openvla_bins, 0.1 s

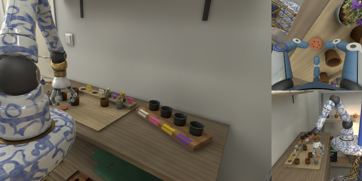R -388 67 931, -5 94 33, 40 -28 87, 50, tips 0 -33 134, 28 16 133, -29 16 134. Base. Camera 435, 5 -94 -33

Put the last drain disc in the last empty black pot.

128 134 130 128 128 128 90 128 128 128 128 128 128 128 128 128 128 128 128
